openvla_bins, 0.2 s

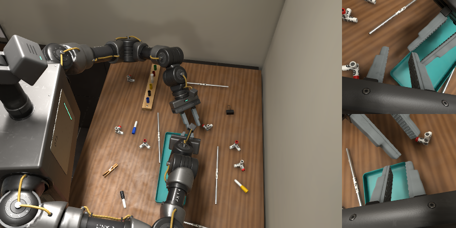R 67 86 1308, 16 -27 95, 98 17 -12, 22. L 89 45 1318, 36 92 17, -88 39 -27, 34. Base. Camera 2022, 0 -57 -82

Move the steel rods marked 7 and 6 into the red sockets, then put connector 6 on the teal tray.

106 118 139 125 122 117 52 159 145 123 128 116 113 78 128 128 128
